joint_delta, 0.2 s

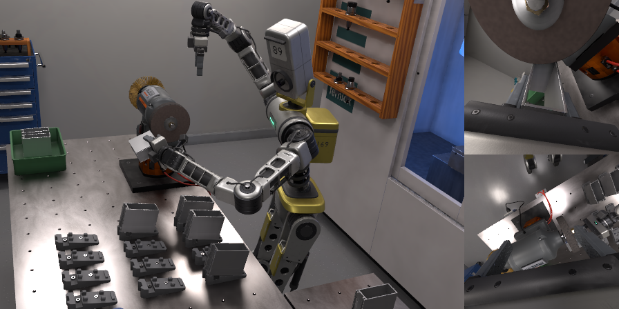R joints 145 17 -104 63 -43 115 -129, 395 -98 493, 0 0 -100, 0 100 0, 110. L joints 64 44 -68 95 -52 18 -124, 568 36 237, 47 -88 -9, -37 -10 -92, 44. Torso joints 477. Base. Camera 534 1754 1010, -14 -90 -42, -99 12 8

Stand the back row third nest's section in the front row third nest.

R504504501509502498505500 L483506526515512512479490 B500500500
